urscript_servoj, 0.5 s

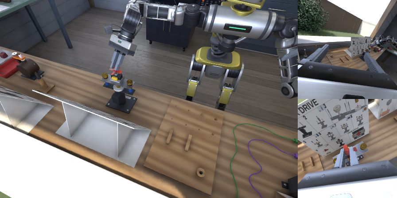R joints 77 90 -61 111 -110 77 43, 455 -484 252, 58 -23 -78, -37 -93 0, 15. L joints 26 26 19 138 -101 80 0, 404 177 364, 66 -75 -7, -74 -66 10, 110. Torso joints 399. Base. Camera 952 -175 716, -61 -19 -77, -30 95 0
servoj([1.3414, 1.5682, -1.0573, 1.9320, -1.9215, 1.3372, 0.7468]) # right
rq_move(221) # right
servoj([0.4610, 0.4508, 0.3394, 2.4041, -1.7547, 1.3967, 0.0039]) # left
rq_move(0) # left
set_torso([0.399])
set_base([0.000, 0.000, 0.0000])

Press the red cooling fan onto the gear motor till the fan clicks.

servoj([1.3154, 1.5800, -1.0764, 1.9432, -1.9366, 1.2956, 0.7643]) # right
rq_move(255) # right
set_base([0.000, 0.000, 0.0001])
